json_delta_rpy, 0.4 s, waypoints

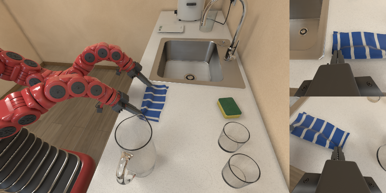R 713 222 885, 58 20 -79, 31 -95 -1, 1. L 721 416 885, 61 6 -79, 9 -100 -1, 2. Camera 866 -160 1418, -20 66 -72, 97 21 -8

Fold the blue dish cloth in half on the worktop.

{"right": {"position": {"x": -0.8, "y": 0.2, "z": 0.4}, "rotation": {"roll": 0.0, "pitch": 0.1, "yaw": 0.1}, "grip": 0.51}, "left": {"position": {"x": 0.0, "y": 0.9, "z": -0.9}, "rotation": {"roll": 0.0, "pitch": 0.1, "yaw": 0.1}, "grip": 0.52}}
